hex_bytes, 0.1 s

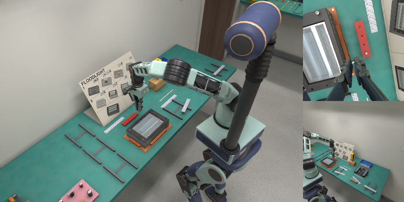R -87 1011 1001, -1 100 0, -77 -1 64, 8. Base. Camera 1112, -1 69 72, 100 1 0

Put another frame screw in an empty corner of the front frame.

77E70E7E9815811804F60800800800
